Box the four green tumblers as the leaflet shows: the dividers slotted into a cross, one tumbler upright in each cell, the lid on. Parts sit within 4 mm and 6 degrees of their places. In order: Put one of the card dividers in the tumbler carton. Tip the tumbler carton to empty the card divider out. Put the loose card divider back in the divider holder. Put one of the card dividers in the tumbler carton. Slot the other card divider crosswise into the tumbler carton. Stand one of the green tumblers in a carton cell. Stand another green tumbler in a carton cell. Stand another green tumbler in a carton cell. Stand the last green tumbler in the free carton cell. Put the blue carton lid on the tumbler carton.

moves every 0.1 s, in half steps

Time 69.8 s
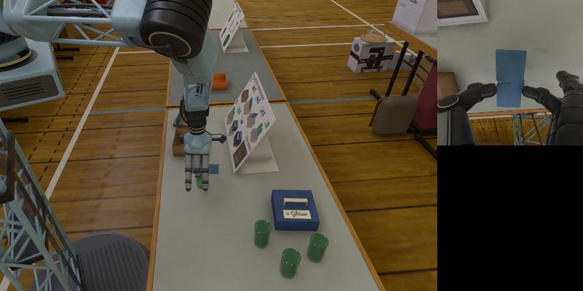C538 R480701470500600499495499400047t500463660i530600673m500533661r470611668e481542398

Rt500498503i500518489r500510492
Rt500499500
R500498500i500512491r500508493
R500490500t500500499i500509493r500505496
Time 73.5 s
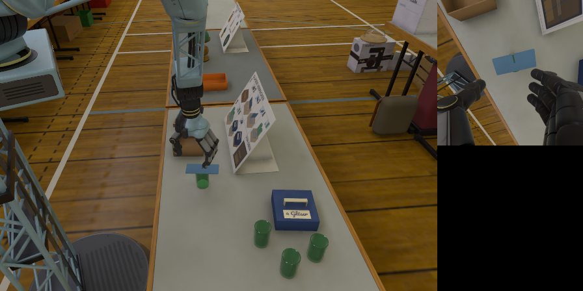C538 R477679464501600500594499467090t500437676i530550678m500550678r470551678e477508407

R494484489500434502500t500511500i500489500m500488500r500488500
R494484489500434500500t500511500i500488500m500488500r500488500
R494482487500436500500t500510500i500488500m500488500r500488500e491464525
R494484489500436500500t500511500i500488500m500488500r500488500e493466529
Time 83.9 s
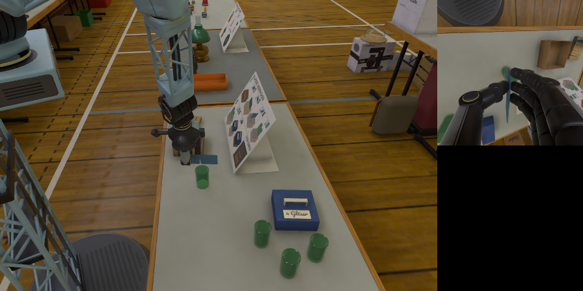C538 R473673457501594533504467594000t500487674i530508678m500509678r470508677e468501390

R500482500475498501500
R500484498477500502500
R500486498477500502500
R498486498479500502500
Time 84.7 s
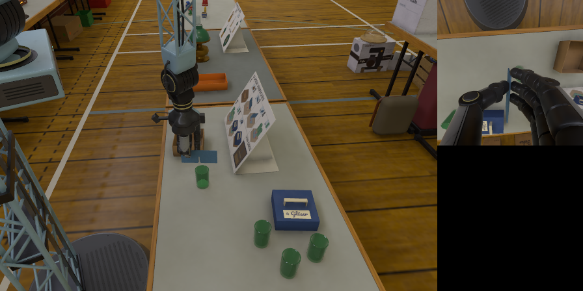C538 R473667455501600504504495600000t500487674i530508678m500509678r470508677e468483439

R500494500490500500500
hold
hold
hold
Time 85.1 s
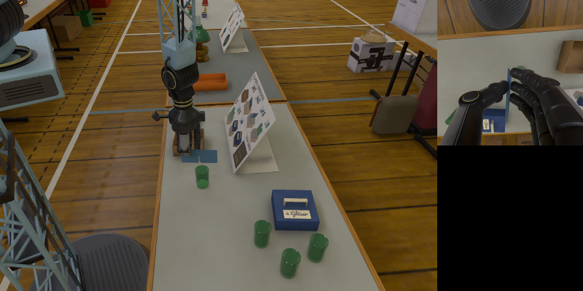C538 R473666455501600500504500600000t500487674i530508678m500509678r470508677e467481448

hold
R497502514500494500500
R498506530500488500500
R498514555500480500500
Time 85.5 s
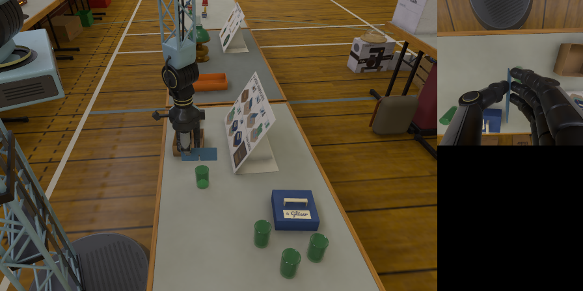C538 R473667459501600500498500600000t500487674i530508678m500509678r470508677e467482451

R495520579502474500500
R492524594502468498500
R493524600502464498500
R495524603504462499500
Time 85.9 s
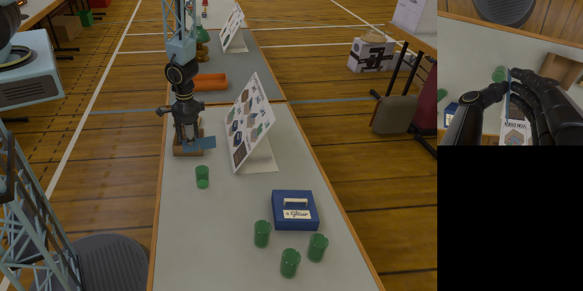C538 R472672480501600502474498596000t500487674i530508678m500509678r470508677e467487467

R495524603504462499500
R493526601504464499500
R495524603504464499500
R493524604504464499500
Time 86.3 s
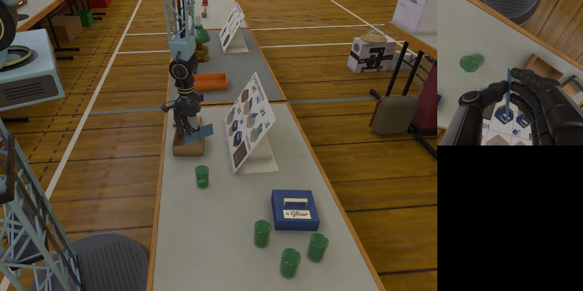C538 R470677502500600505449496586000t500487674i530508678m500509678r470508677e463493485

R495524603502464498500
R493526601502464500500
R495526603504464501500e467532577
R495524603504464501500e466532573
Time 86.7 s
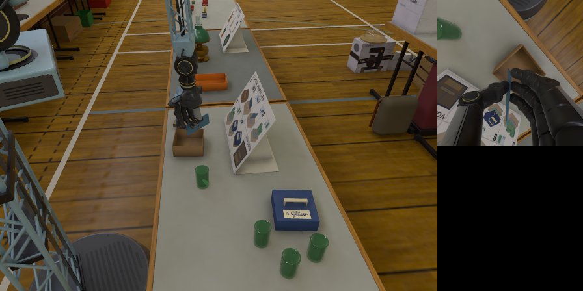C538 R469683524498600506428494569000t500487674i530508678m500509678r470508677e456499504

R495524601504462499500e462534572
R493524602504462501500e463536566
R493526602504464501500t500508497i500492496m500492497e464540562
R495526601504464501500e465542558
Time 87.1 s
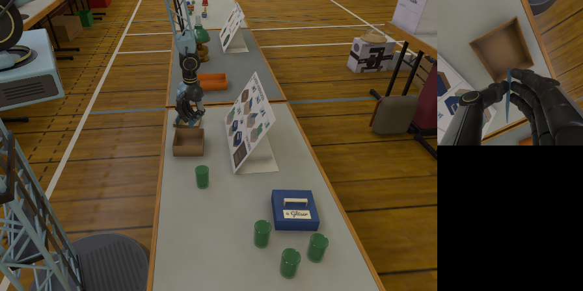C538 R468688543495600508413492549000t500487674i530508678m500509678r470508677e447507519

R496528599504464501500e468546553
R496536589504466501500e477554545
R496542575504468501500e485558536
R498544557504474501500
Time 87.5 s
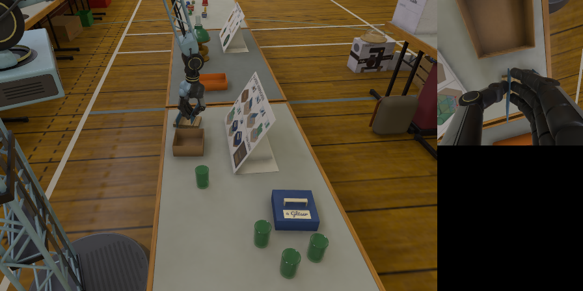C538 R467697564492599508403490522000t500487674i530508677m500508678r470508677e441518530

R499540538502480500500
R500530524502486500500
R500518512502492500500
R501508506
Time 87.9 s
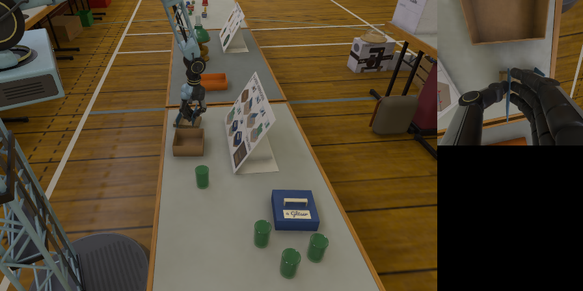C538 R467702569490599508401489514000t500487674i530508677m500508678r470508677e441527533

hold
hold
hold
R498502500
R498506500
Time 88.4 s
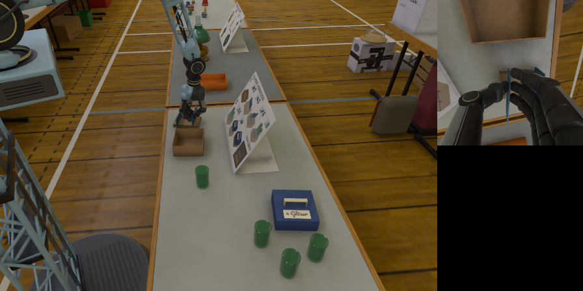C538 R467703569490599508401489514000t500487674i530508677m500508678r470508677e441527533

R498506500
hold
R500502500
R500504500
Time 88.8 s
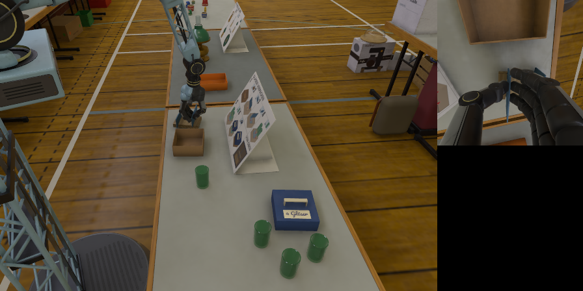C538 R467704569490599508401489514000t500487674i530508677m500508678r470508677e441528533

R500506500
R500506500
R500506498
R500506498
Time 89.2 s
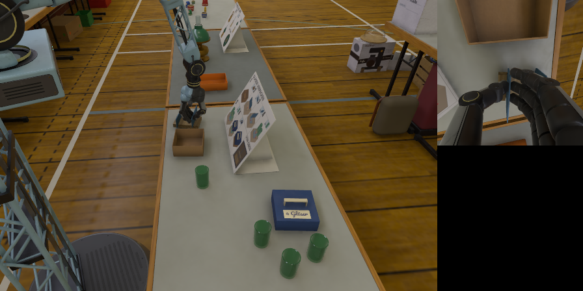C538 R467705569490599508401489514000t500487674i530508677m500508678r470508677e442529533

R500508500
R500508500
hold
hold
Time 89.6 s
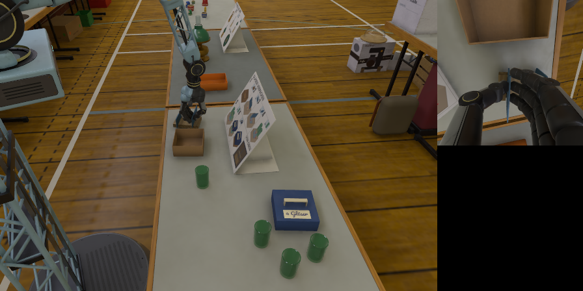C538 R467705569491599508401490514000t500487674i530507677m500508678r470508677e442529533

R498498500
R498490500
R500490500
hold
